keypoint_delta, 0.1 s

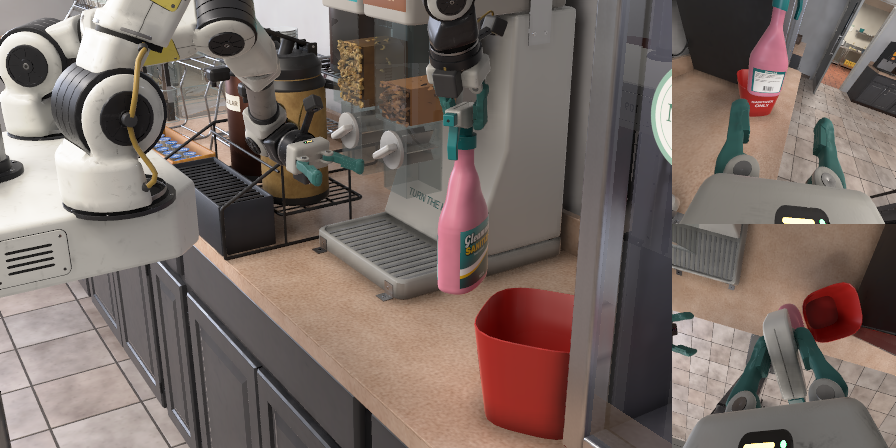R 170 318 1180, 19 93 31, 85 0 -52, 23. L -12 444 1337, 62 12 -77, -78 -1 -63, 72. Camera 742, -1 37 93, 100 3 0

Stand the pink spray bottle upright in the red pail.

R515497488525499491502499492 L500500500
